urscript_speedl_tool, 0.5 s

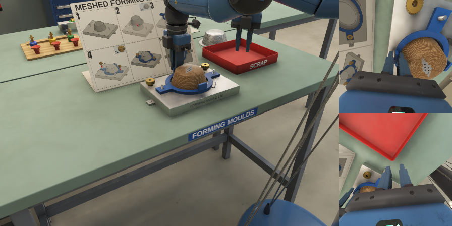R 249 368 974, 0 100 0, 97 0 -24, 24. L 17 416 922, 0 100 0, 51 0 -86, 15. Base. Camera 478, -1 55 84, 100 2 0

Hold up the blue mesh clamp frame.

speedl(in_tool([0.000, 0.000, 0.000, 0.00, 0.00, 0.00]), a=5) # right
rq_move(191) # right
speedl(in_tool([-0.001, 0.000, 0.006, 0.00, 0.00, 0.00]), a=5) # left
rq_move(255) # left
set_base([0.000, 0.000, 0.000])
